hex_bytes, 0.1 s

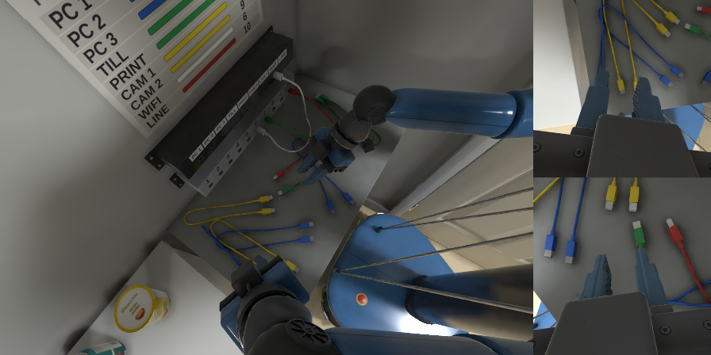R 32 557 267, -56 79 -24, -40 0 92, 28. L -73 407 28, -29 87 39, 80 0 60, 28. Base. Camera 1464, -11 90 43, 99 13 0

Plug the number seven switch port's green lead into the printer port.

7DB85D8AC80280C7DAB44800800800800800800B44800800800
